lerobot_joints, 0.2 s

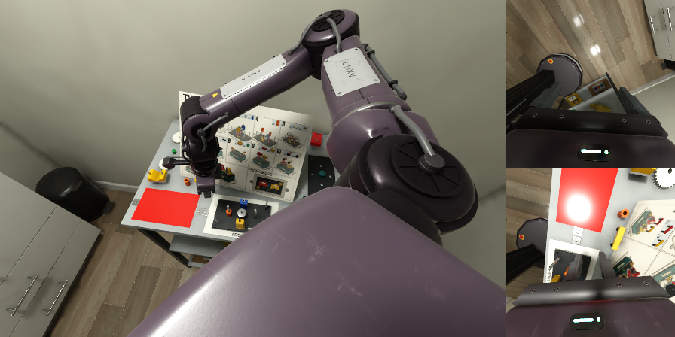R joints 92 50 -116 111 -60 -10 95, 436 -191 93, 10 7 -99, 81 -59 4, 32. L joints 110 78 -115 132 -84 0 53, 339 301 192, 0 0 -100, 100 0 0, 110. Torso joints 838. Base. Head -46 56. Camera 106 -51 688, 39 -41 -83, -72 -69 0
{"right_j1.pos": 92.5, "right_j2.pos": 49.7, "right_j3.pos": -115.9, "right_j4.pos": 111.3, "right_j5.pos": -60.4, "right_j6.pos": -9.8, "right_j7.pos": 94.6, "right_grip.pos": 29, "left_j1.pos": 110.4, "left_j2.pos": 77.7, "left_j3.pos": -114.8, "left_j4.pos": 131.9, "left_j5.pos": -83.7, "left_j6.pos": -0.3, "left_j7.pos": 53.2, "left_grip.pos": 100, "t1.pos": 838.2, "forward.pos": 0.0, "left.pos": 0.0, "turn_left.pos": 0.0, "pan.pos": -46.2, "tilt.pos": 55.5}

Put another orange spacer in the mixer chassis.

{"right_j1.pos": 92.5, "right_j2.pos": 42.3, "right_j3.pos": -117.5, "right_j4.pos": 100.8, "right_j5.pos": -59.6, "right_j6.pos": -4.8, "right_j7.pos": 84.4, "right_grip.pos": 29, "left_j1.pos": 110.6, "left_j2.pos": 77.8, "left_j3.pos": -114.7, "left_j4.pos": 132.0, "left_j5.pos": -83.9, "left_j6.pos": -0.2, "left_j7.pos": 53.2, "left_grip.pos": 100, "t1.pos": 837.3, "forward.pos": -0.1, "left.pos": 0.0, "turn_left.pos": 0.0, "pan.pos": -46.1, "tilt.pos": 55.5}
